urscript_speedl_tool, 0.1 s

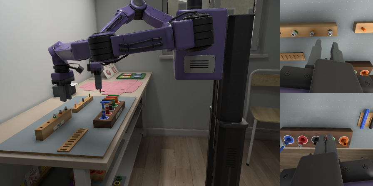R -210 231 984, -1 100 0, -7 0 100, 6. L -349 263 905, 1 100 0, 34 0 94, 25. Base. Camera 1183, -1 26 96, 100 3 0

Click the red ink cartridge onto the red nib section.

speedl(in_tool([-0.073, -0.213, -0.004, 0.00, 0.00, 0.00]), a=5) # right
rq_move(255) # right
speedl(in_tool([0.018, 0.005, 0.064, 0.00, 0.00, 0.00]), a=5) # left
rq_move(188) # left
set_base([0.000, 0.000, 0.00])
